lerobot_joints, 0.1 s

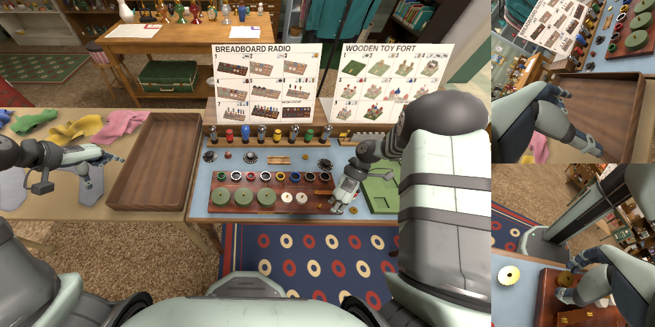R joints 117 10 -27 89 -50 -58 -135, 393 -304 811, 1 0 -100, -81 58 0, 34, tips 12 16 105, 20 62 105, 6 63 105, -8 34 55. L joints 150 11 -58 116 -62 -18 -54, 402 386 976, 0 0 -100, -86 50 0, 61, tips 12 11 103, 13 -89 104, 5 -36 62, -9 -34 55. Torso joints 671. Base. Camera 126 1 1398, 59 1 -80, 2 -100 0
{"right_j1.pos": 117.2, "right_j2.pos": 9.8, "right_j3.pos": -26.5, "right_j4.pos": 89.3, "right_j5.pos": -50.3, "right_j6.pos": -58.1, "right_j7.pos": -134.9, "right_grip.pos": 42, "right_thumb_x.pos": 12.1, "right_thumb_y.pos": 15.9, "right_thumb_z.pos": 104.5, "right_index_x.pos": 19.7, "right_index_y.pos": 62.0, "right_index_z.pos": 105.4, "right_middle_x.pos": 5.5, "right_middle_y.pos": 62.6, "right_middle_z.pos": 105.4, "right_ring_x.pos": -8.4, "right_ring_y.pos": 34.1, "right_ring_z.pos": 55.1, "left_j1.pos": 150.1, "left_j2.pos": 11.0, "left_j3.pos": -58.5, "left_j4.pos": 116.4, "left_j5.pos": -62.0, "left_j6.pos": -18.3, "left_j7.pos": -54.5, "left_grip.pos": 76, "left_thumb_x.pos": 12.3, "left_thumb_y.pos": 10.9, "left_thumb_z.pos": 103.1, "left_index_x.pos": 12.6, "left_index_y.pos": -88.9, "left_index_z.pos": 103.8, "left_middle_x.pos": 4.9, "left_middle_y.pos": -36.4, "left_middle_z.pos": 62.2, "left_ring_x.pos": -8.7, "left_ring_y.pos": -33.7, "left_ring_z.pos": 54.9, "t1.pos": 671.2, "forward.pos": 0.0, "left.pos": 0.0, "turn_left.pos": 0.0}

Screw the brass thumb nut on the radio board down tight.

{"right_j1.pos": 113.9, "right_j2.pos": -2.0, "right_j3.pos": -33.1, "right_j4.pos": 88.6, "right_j5.pos": -53.2, "right_j6.pos": -59.3, "right_j7.pos": -151.2, "right_grip.pos": 41, "right_thumb_x.pos": 12.1, "right_thumb_y.pos": 16.0, "right_thumb_z.pos": 104.6, "right_index_x.pos": 19.7, "right_index_y.pos": 62.1, "right_index_z.pos": 105.3, "right_middle_x.pos": 5.5, "right_middle_y.pos": 62.6, "right_middle_z.pos": 105.4, "right_ring_x.pos": -8.4, "right_ring_y.pos": 34.1, "right_ring_z.pos": 54.6, "left_j1.pos": 150.2, "left_j2.pos": 10.9, "left_j3.pos": -58.5, "left_j4.pos": 116.5, "left_j5.pos": -62.1, "left_j6.pos": -18.3, "left_j7.pos": -54.5, "left_grip.pos": 76, "left_thumb_x.pos": 12.4, "left_thumb_y.pos": 10.8, "left_thumb_z.pos": 103.2, "left_index_x.pos": 12.6, "left_index_y.pos": -89.8, "left_index_z.pos": 103.7, "left_middle_x.pos": 4.9, "left_middle_y.pos": -36.4, "left_middle_z.pos": 62.3, "left_ring_x.pos": -8.7, "left_ring_y.pos": -33.7, "left_ring_z.pos": 54.6, "t1.pos": 671.2, "forward.pos": 0.0, "left.pos": -0.1, "turn_left.pos": 0.0}
